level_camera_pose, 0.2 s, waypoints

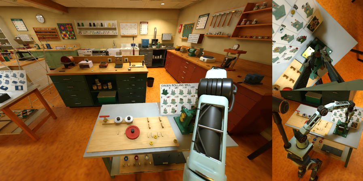R 501 487 543, 0 100 1, 86 0 -51, 23. Base. Camera 678, 0 54 84, 100 0 0
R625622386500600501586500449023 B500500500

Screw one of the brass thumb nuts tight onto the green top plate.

R625622385499600500554500416017
